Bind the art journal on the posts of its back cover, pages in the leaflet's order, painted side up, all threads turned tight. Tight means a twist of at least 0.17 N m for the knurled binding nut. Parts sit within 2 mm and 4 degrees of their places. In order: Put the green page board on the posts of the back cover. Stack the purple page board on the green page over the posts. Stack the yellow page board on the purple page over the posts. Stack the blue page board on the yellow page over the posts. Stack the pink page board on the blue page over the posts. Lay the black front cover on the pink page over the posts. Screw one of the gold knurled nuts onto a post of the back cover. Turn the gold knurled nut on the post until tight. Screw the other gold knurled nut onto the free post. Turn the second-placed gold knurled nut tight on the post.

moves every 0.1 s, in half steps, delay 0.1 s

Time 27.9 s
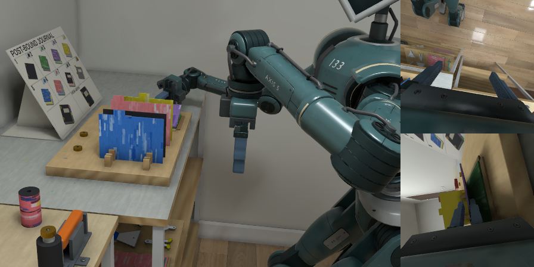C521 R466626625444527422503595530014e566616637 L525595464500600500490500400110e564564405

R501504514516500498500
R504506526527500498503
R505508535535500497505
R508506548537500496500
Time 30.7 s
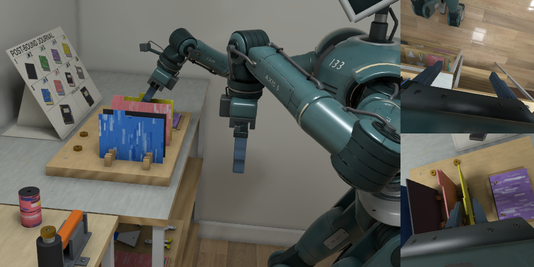C521 R464610581450587506510499600026e542593625 L525595464500600500490500401110e564564405

hold
hold
hold
R500500500500500500474
hold
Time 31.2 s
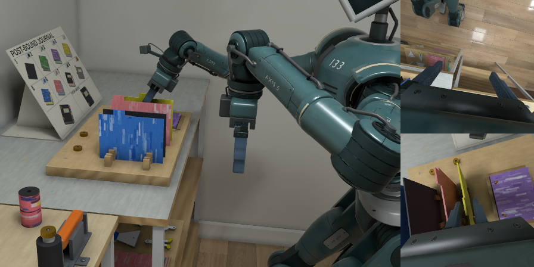C521 R464611581450586505510499600026e542594625 L525595464500600500490500400110e564564405

hold
hold
hold
hold
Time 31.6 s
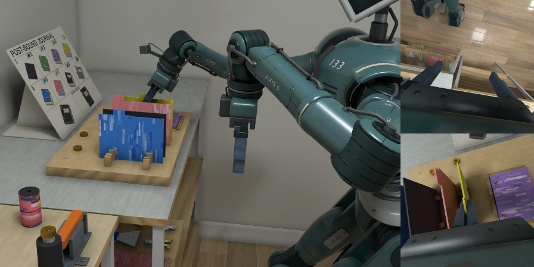C521 R464611581450586505510499600003e542594625 L525595464500600500490500400110e564564405

hold
hold
R500478500
R499454503498500501500
R499432509492500501500
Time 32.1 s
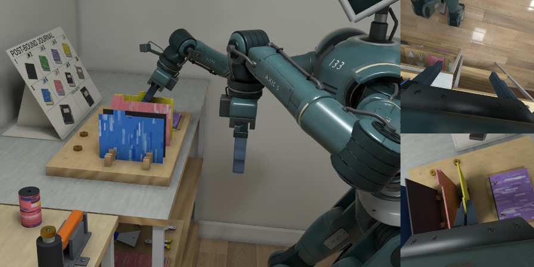C521 R463608581450586505510500600002e542594625 L525595464500600500490500400110e564564405

R502428521486500501500
R503446535475500503500
R504474548467500504500
R506498554463500504500
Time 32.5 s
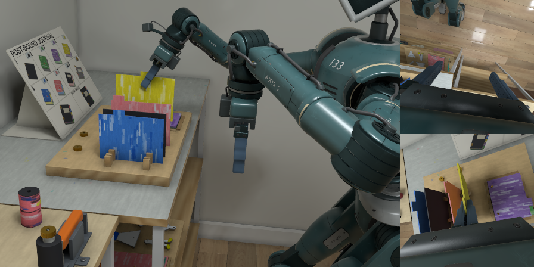C521 R464596586449586494510513599002e542589628 L525595464500600500490500401110e564564405

R505502552463500504500
R504506550465500503500
R504510550465500503500
R504512550463500504500
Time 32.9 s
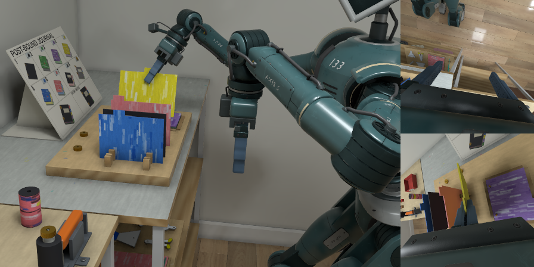C521 R465597597447580471509539592002e550595637 L525595464500600500490500401110e564564405

R504512550463500504500e540536521
R504514548463500504500
R504516548463500504500
R505518545463500504500
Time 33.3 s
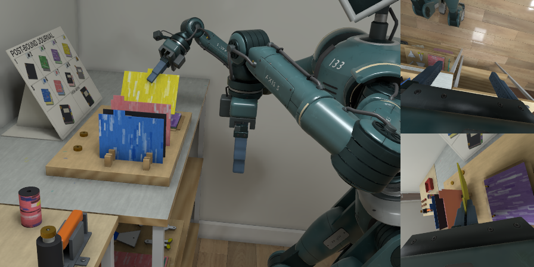C521 R466600608445566449507565575002e561603643 L525595464500600500490500400110e564564405

R505518545465500503500
R504518543465500503500
R503520542463500504500
R503524540463500504500
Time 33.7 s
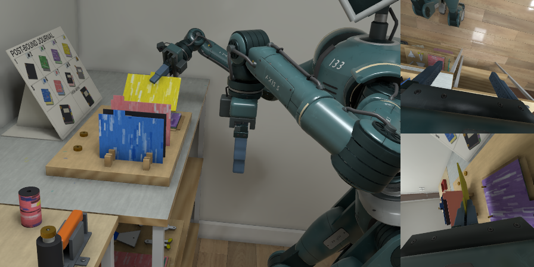C521 R467604618443548433505583556002e566608644 L525595464500600500490500400110e564564405

R502530538463500504500
R502536533465500503500
R504542526467500502500
R502544516473500502500
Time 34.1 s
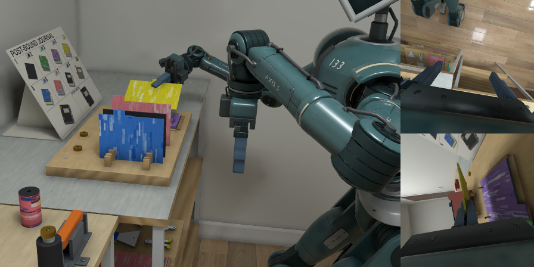C521 R467610624442530424503594535002e568612642 L525595464500600500490500400110e564564405

R501544508481500501500
R499534503489500500500
R501524502
R500512500498500501500
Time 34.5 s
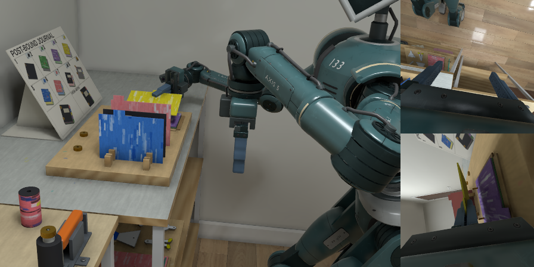C521 R468619626442520421503597523002e568616639 L525595464500600500490500400110e564564405

R500506500498500501500
hold
hold
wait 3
R499500498
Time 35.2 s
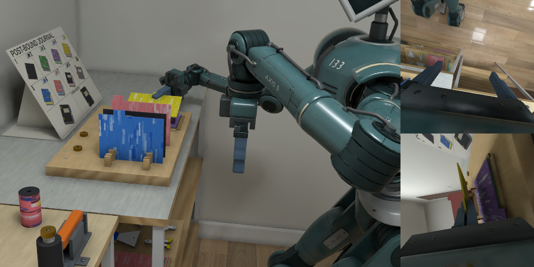C521 R468620626442519421503598522002e568616638 L525595464500600500490500401110e564564405

hold
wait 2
R500504500
R499508498
R499512498
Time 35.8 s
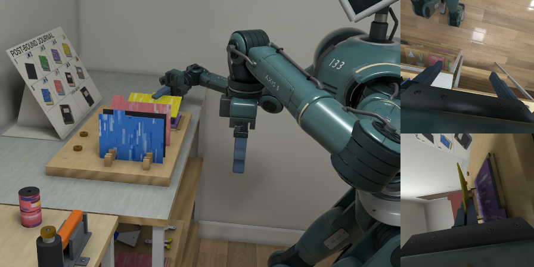C521 R468620626442519421502598522002e568616638 L525595464500600500490500401110e564564405

R500514500
R500514500
R500514500
R500510500
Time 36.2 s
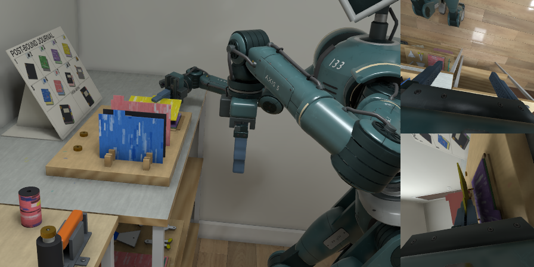C521 R467623625442519421502598522002e568617638 L525595464500600500490500401110e564564405

R500508500
hold
hold
hold
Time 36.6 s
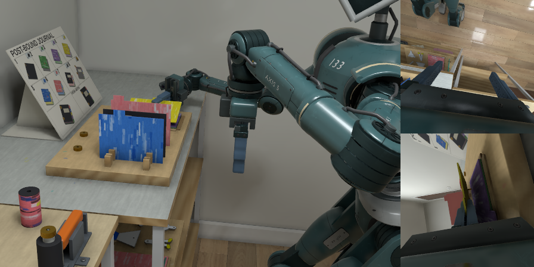C521 R468624625442519421503598522002e568617637 L525595464500600500490500401110e564564405

R499502498504500499500
R499504498508500499500
R499504498510500498500
R499504496508500499512
R499504498
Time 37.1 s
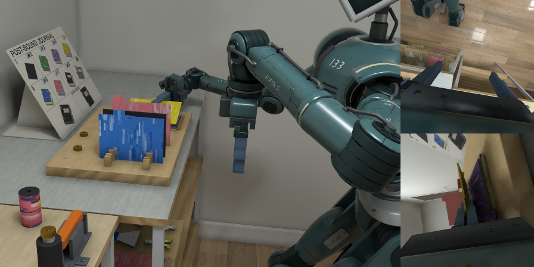C521 R468625625443524422504596527002e568617638 L525595464500600500490500400110e564564405

R499502498
hold
R500500500502500499500
R500502506508500499500
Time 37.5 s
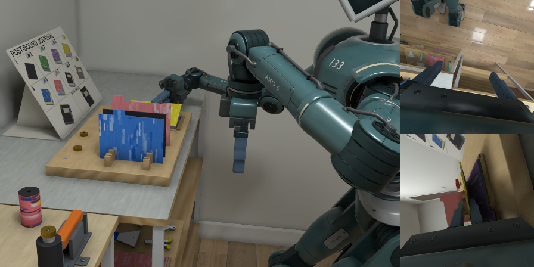C521 R467625625443525422504596528014e568617638 L525595464500600500490500400110e564564405

R501504514517500500500
R504506526527500498500e503488514
R507508534535500497505
R508504548539500496500
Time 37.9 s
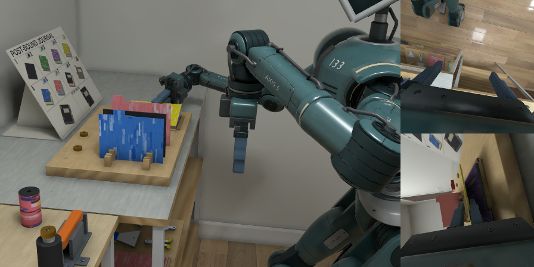C521 R468626629443537427505591542014e569614641 L525595464500600500490500401110e564564405

R512496558539500496508
R511476541540500497500
R509458512540498497511
R508442488539498496500
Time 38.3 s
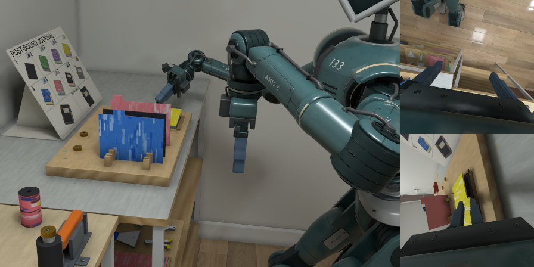C521 R470624638444557440506575566024e571608647 L525595464500600500490500400110e564564405

R506440472539500496500
R501442448539500496500
R497448426537500496500e471480492
R494458408531500497500
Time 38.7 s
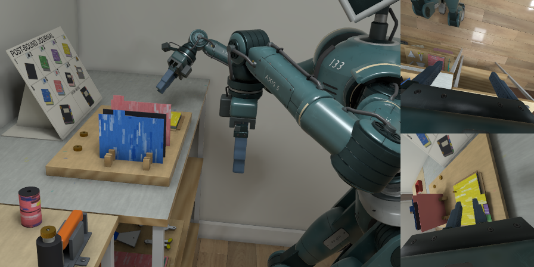C521 R471611630447574459508553584025e568602649 L525595464500600500490500400110e564564405

R493466400527500498500
R493468398526500496500
R491468399525500497500
R490468397525500497500
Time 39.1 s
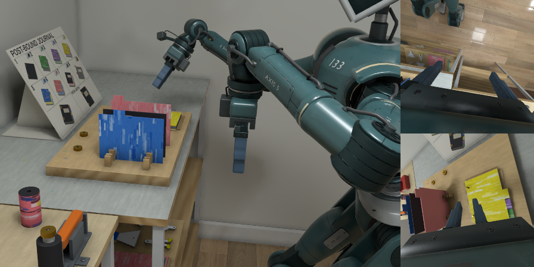C521 R470605612448581473509536593025e560599645 L525595464500600500490500401110e564564405

R489468395525498499500
R490468397525498499500
R490470397525500497500e435468422
R489474395523500498500e440464418
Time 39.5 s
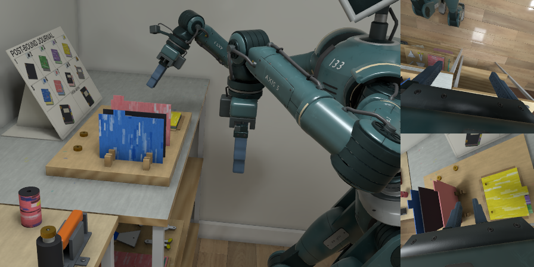C521 R467598591449585489509519598025e547593633 L525595464500600500490500400110e564564405

R488482391516500498500e450454425
R487488389511500500500e459456428
R485494390508500499500
R484498388506500500500e469462413
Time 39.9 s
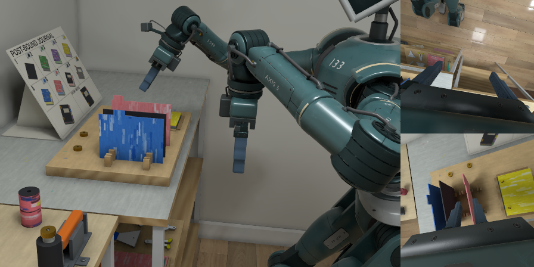C521 R465593568450587500510505599025e536584617 L525595464500600500490500401110e564564405

R484502388504500499500e476458417
R485516405504498499500
R487534428
R489552461503500501500
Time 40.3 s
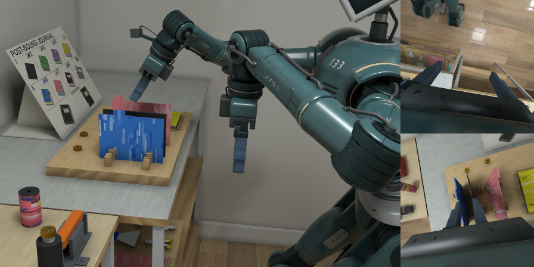C521 R461595544451587505510500600025e530577596 L525595464500600500490500400110e564564405

R492560484
R493558498
R494550502
R496534501
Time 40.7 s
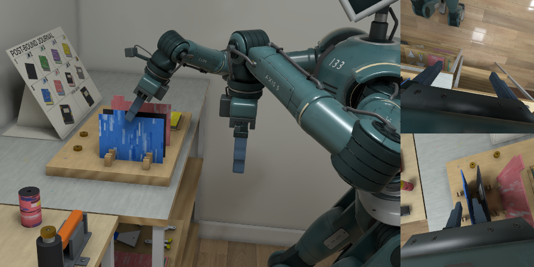C521 R460606541451587506510499600025e530581595 L525595464500600500490500401110e564564405

R498522501
R500512500
hold
hold
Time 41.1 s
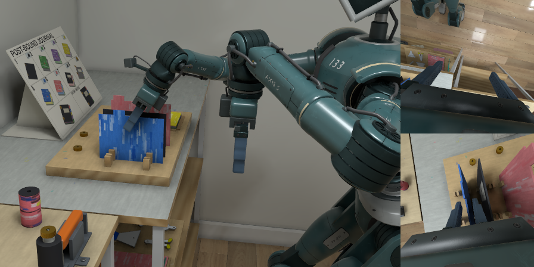C521 R459611541450587505510500600025e531584595 L525595464500600500490500400110e564564405

hold
R499500503500500500493
R499500503500500500475
hold
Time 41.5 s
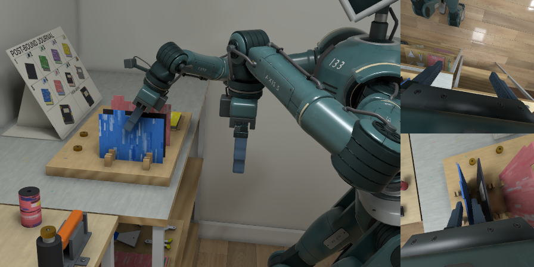C521 R459611541450587505510500600017e531584596 L525595464500600500490500400110e564564405

hold
hold
hold
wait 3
R500478500
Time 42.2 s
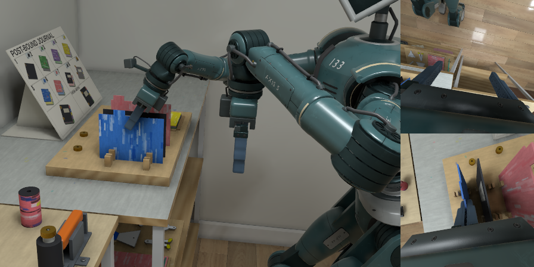C521 R459611541450587505510500600002e531584596 L525595464500600500490500400110e564564405

R501454502497500499500
R500422504494500500500
R499404509488500502500
R499392515480500503500
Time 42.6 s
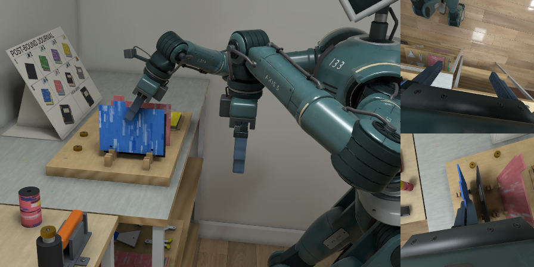C521 R459603542451587504510501600002e530580596 L525595464500600500490500400110e564564405

R502396521471500503500
R503400529467500502500
R503410535465500503500e504488537
R503436552465500503500 Le502498499
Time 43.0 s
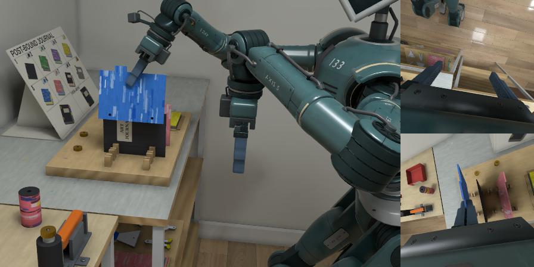C521 R459581546449585487510520597002e530573602 L525595464500600500490500401110e564564405

R505466569465500503500
R507492583463500504500
R507508590461500504500
R507516590463500504500
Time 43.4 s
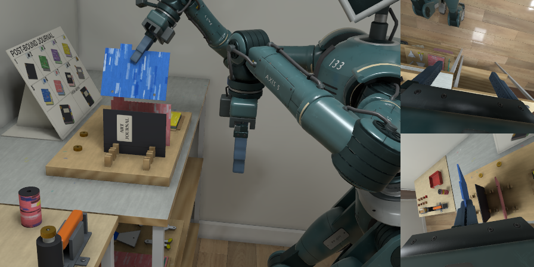C521 R460572559447577466509545589002e534578615 L525595464500600500490500401110e564563405

R507518590465500503500
R509520589462500502500e550562556
R508522587462500502500e550562545
R506524588463500504500e551558538
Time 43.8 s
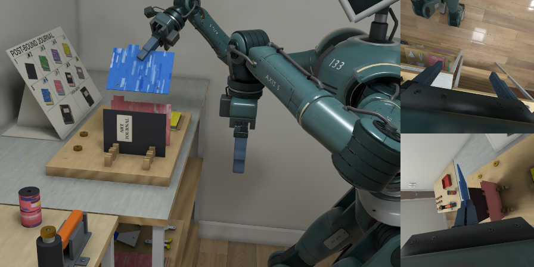C521 R462576578445564446507568573002e544591630 L525595464500600500490500401110e564563405

R505528586465500503500
R508538587465500503500
R507550585467500502500
R507562579471500503500
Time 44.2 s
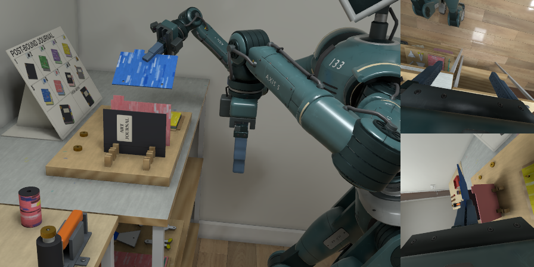C521 R464583598444544430505587550002e557605638 L525595464500600500490500401110e564563405

R506570571475500503500
R506576566479500502500
R506580566481500501500
R506582564481502501500e516528492
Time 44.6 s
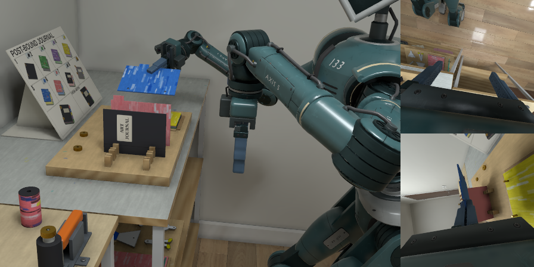C521 R465598613444530423504594533002e564612639 L525595464500600500490500401110e564563405

R504580561483502500500
R504572543487500501500
R503562529492500501500
R501544513
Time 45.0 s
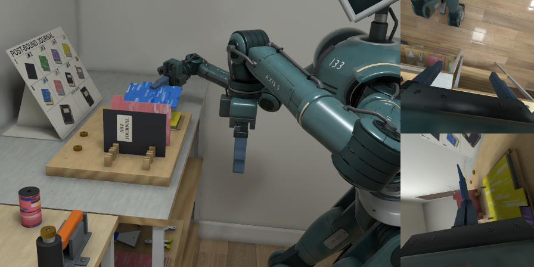C521 R466614624443520420503597522002e566615637 L525595464500600500490500401110e564563405

R499526503
R499512498
R500506500
R500502500
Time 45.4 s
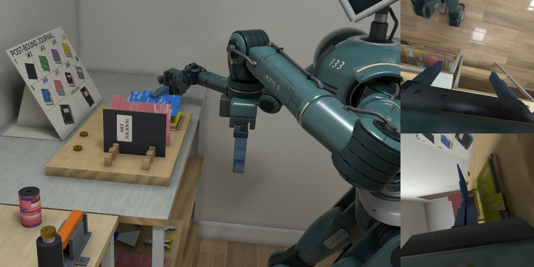C521 R466619625443519420503598522002e566616637 L525595464500600500490500401110e564563405

hold
hold
R500506500
R500512500
R502516499
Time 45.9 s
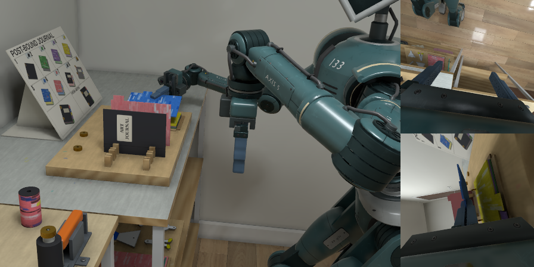C521 R466620625443520420503598522002e566616637 L525595464500600500490500401110e564563405

R502514499
R500514500
R498514501
R500512500
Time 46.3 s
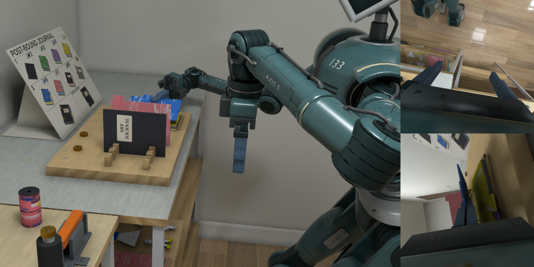C521 R467623625443519420503598522002e566617636 L525595464500600500490500401110e564563405

R500506500
hold
hold
hold
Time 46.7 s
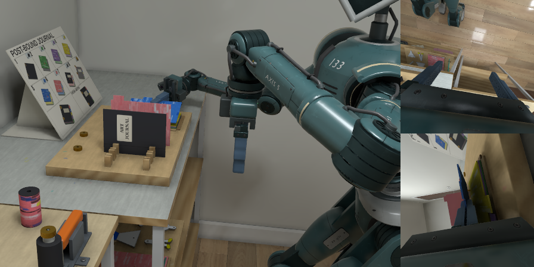C521 R467625625443520420503598522002e566617636 L525595464500600500490500401110e564563405

R500502500506500500500
R502504499511500500512
R502504499508500499500
hold
hold
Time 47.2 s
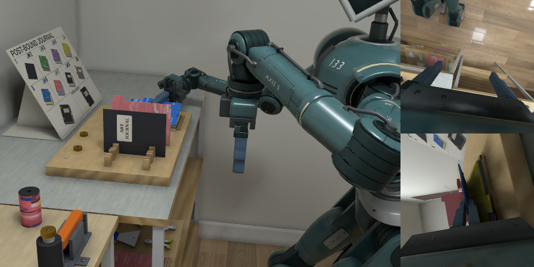C521 R467625625443524421503596527014e566617637 L525595464500600500490500401110e564563405

R498500501502500499500
R500502506508500499500
R501504514517500500500
R504506526527500498500
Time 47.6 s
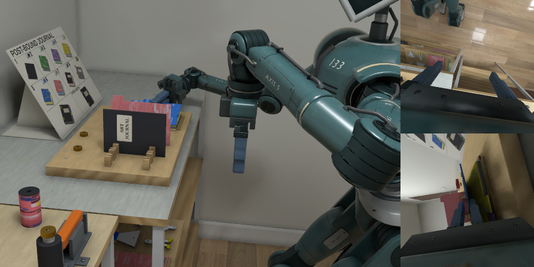C521 R467626626443527422504595530014e567616638 L525595464500600500490500401110e564563405

R505506535533500498505
R508502548537500496500
R511494556537498496505
R512478542537500496500
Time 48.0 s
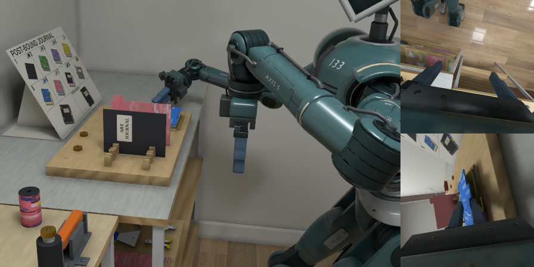C521 R468627633444543430505587549019e567612642 L525595464500600500490500401110e564563405

R511464517537500496503e511480522
R510454494539500496500e509484518
R509448479539500496500
R508448460537500496500
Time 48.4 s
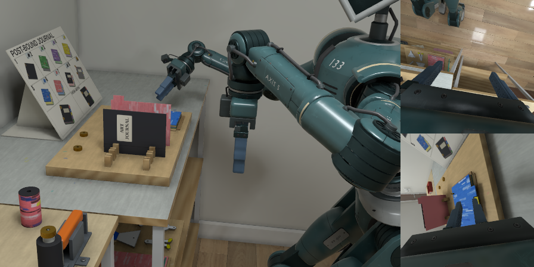C521 R470620638445562444507570571025e569607647 L525595464500600500490500401110e564563405

R504450443538498498500
R497460422533498498500
R490466407529500497500
R489470399525500497500
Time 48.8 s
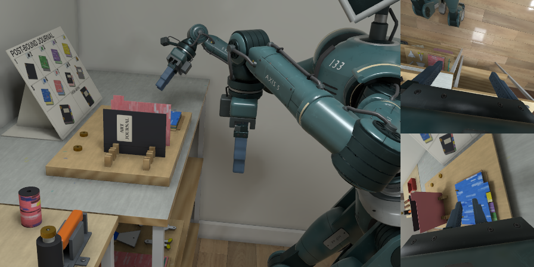C521 R471609624447577465508546589025e565602647 L525595464500600500490500401110e564563405

R489470399525500497500e444486460
R489472399525500499500e440486450
R487472400525500499500
R487470400525500497500
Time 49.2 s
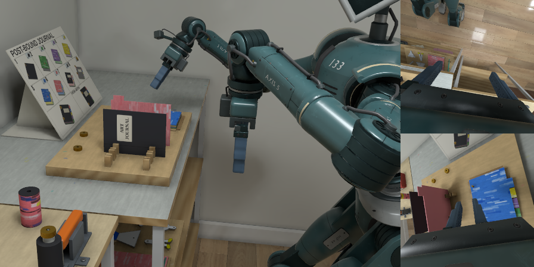C521 R468603603448583480509528595025e553598638 L525595464500600500490500401110e564563405

R489470399525500497500
R489470399525500499500
R488474402525500499500e444444434
R489494416521500498500e459454445
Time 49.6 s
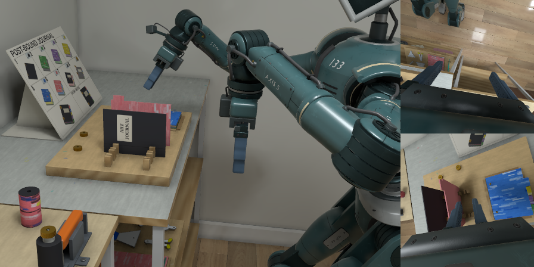C521 R465596582450586496509510599025e540589624 L525595464500600500490500401110e564563405

R491518437516500498500e474468461
R491544465e492494484
R491556488e503512501
R494558500
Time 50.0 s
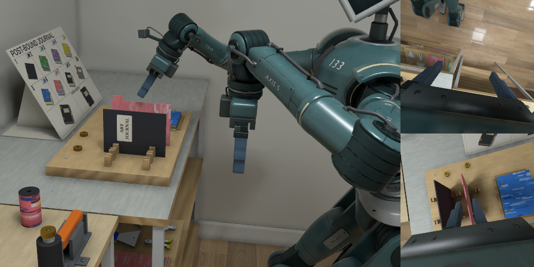C521 R463601571450587505510500600025e537586619 L525595464500600500490500401110e564563405

R496548501
R498532501500500500500
R498522501
R498512501
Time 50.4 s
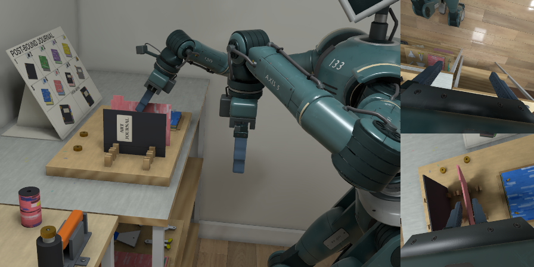C521 R462610571451587505510500600025e538590620 L525595464500600500490500401110e564563405

hold
hold
hold
R500500500500500500475
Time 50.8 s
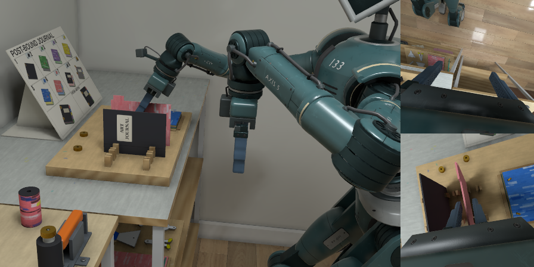C521 R462611571451587505510500600025e538590620 L525595464500600500490500401110e564563405

hold
hold
hold
hold
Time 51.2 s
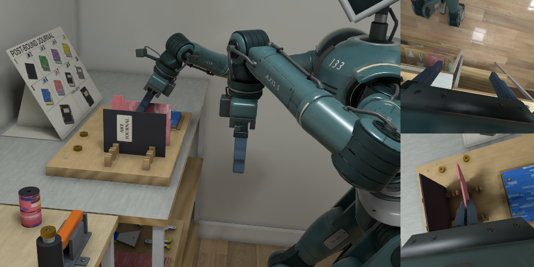C521 R462611571451587505510500600002e538590620 L525595464500600500490500401110e564563405

hold
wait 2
R499478498
R500454500
R499430509494500500500
